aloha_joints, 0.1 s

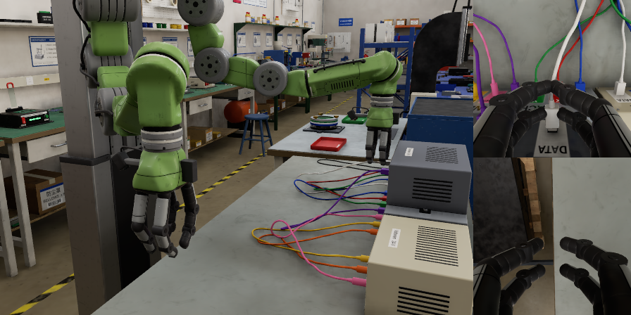R joints 41 -27 76 65 60 -148 -71, 360 -440 191, 0 -1 -100, -1 100 -1, 18, tips 19 -17 146, 18 17 147, -18 17 147, -18 -17 147. L joints 13 12 53 37 47 -128 -59, 576 302 161, 0 -3 -100, 4 100 -3, 0, tips 18 3 146, 18 -6 146, -18 -13 146, -18 14 145. Torso joints 804. Base. Camera 719 -964 487, -40 88 -25, 91 41 -2
[0.223, 0.203, 0.930, 0.642, 0.828, -2.234, -1.031, 0.00, 0.018, 0.003, 0.146, 0.018, -0.006, 0.146, -0.018, -0.013, 0.146, -0.018, 0.014, 0.145, 0.715, -0.480, 1.328, 1.126, 1.048, -2.586, -1.242, 0.14, 0.019, -0.017, 0.146, 0.018, 0.017, 0.147, -0.018, 0.017, 0.147, -0.018, -0.017, 0.147, 0.804, 0.000, 0.000, 0.000]

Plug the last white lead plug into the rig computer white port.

[0.220, 0.240, 0.900, 0.624, 0.817, -2.215, -1.040, 0.00, 0.018, -0.027, 0.125, 0.018, 0.036, 0.112, -0.018, 0.028, 0.117, -0.018, -0.027, 0.118, 0.715, -0.479, 1.328, 1.125, 1.048, -2.586, -1.242, 0.14, 0.019, -0.017, 0.146, 0.018, 0.018, 0.147, -0.018, 0.017, 0.147, -0.018, -0.017, 0.147, 0.804, 0.000, 0.000, 0.000]
